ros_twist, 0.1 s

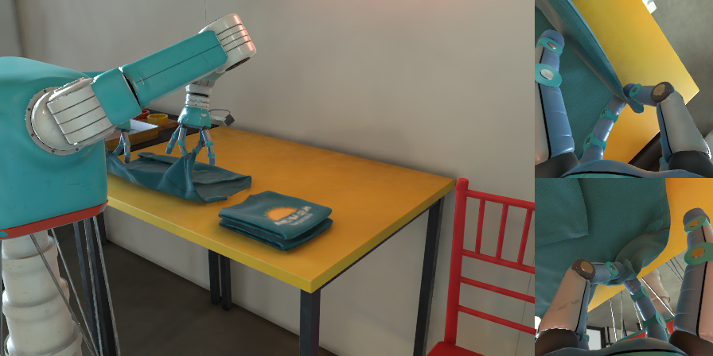R 410 -79 104, -28 -4 -96, -95 -16 28, 2, tips 0 -8 120, 75 0 122, 0 7 119, -75 0 122. L 334 205 59, -39 -7 -92, -90 -15 40, 0, tips 0 8 121, 75 0 122, 0 -5 120, -75 0 122. Base. Camera -354 -1146 534, 65 67 -36, 71 -70 -1

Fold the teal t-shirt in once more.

right_twist: {linear: {x: 0.076, y: 0.011, z: -0.029}, angular: {x: -0.04, y: 0.14, z: 0.01}}
right_gripper: {position: 0.000}
right_thumb: {thumb_x: 0.000, thumb_y: 0.000, thumb_z: 0.000}
right_index: {index_x: 0.000, index_y: 0.000, index_z: 0.000}
right_middle: {middle_x: 0.000, middle_y: 0.000, middle_z: 0.000}
right_ring: {ring_x: 0.000, ring_y: 0.000, ring_z: 0.000}
left_twist: {linear: {x: 0.033, y: 0.005, z: -0.006}, angular: {x: -0.04, y: 0.33, z: 0.00}}
left_gripper: {position: 0.000}
left_thumb: {thumb_x: 0.000, thumb_y: 0.000, thumb_z: 0.000}
left_index: {index_x: 0.000, index_y: 0.000, index_z: 0.000}
left_middle: {middle_x: 0.000, middle_y: 0.000, middle_z: 0.000}
left_ring: {ring_x: 0.000, ring_y: 0.000, ring_z: 0.000}
cmd_vel: {linear: {x: 0.000, y: 0.000}, angular: {z: 0.00}}
